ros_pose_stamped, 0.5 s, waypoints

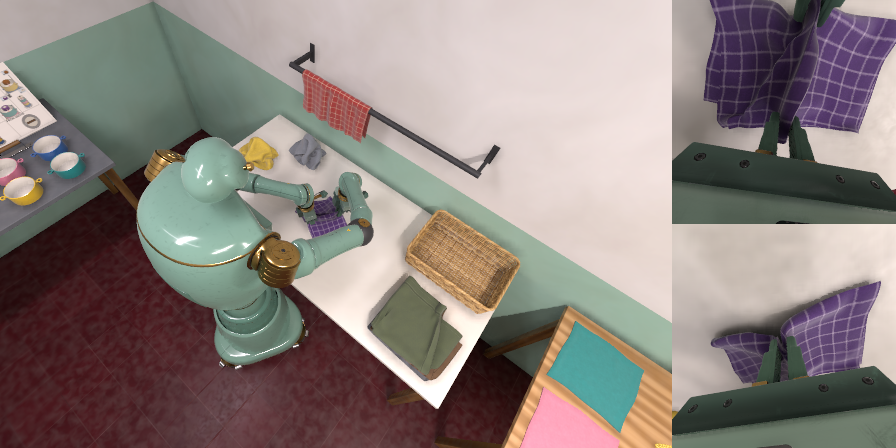R 509 -109 58, -14 9 -99, -51 -86 -1, 10. L 401 -45 56, 14 -9 -99, -51 -86 0, 14. Base. Camera -155 -552 1288, 43 29 -86, 64 -77 6
right_pose: {position: {x: 0.5095, y: -0.1092, z: 0.0577}, orientation: {x: -0.961, y: 0.262, z: 0.079, w: 0.025}}
right_gripper: {position: 0.0104}
left_pose: {position: {x: 0.4008, y: -0.0448, z: 0.0562}, orientation: {x: 0.961, y: -0.265, z: 0.081, w: 0.022}}
left_gripper: {position: 0.0144}
base: {forward: 0.0000, left: 0.0000, turn_left: 0.000}

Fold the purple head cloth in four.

right_pose: {position: {x: 0.5087, y: -0.1096, z: 0.0738}, orientation: {x: -0.961, y: 0.262, z: 0.079, w: 0.025}}
right_gripper: {position: 0.0084}
left_pose: {position: {x: 0.4010, y: -0.0446, z: 0.0724}, orientation: {x: 0.961, y: -0.265, z: 0.081, w: 0.022}}
left_gripper: {position: 0.0118}
base: {forward: 0.0000, left: 0.0001, turn_left: 0.000}
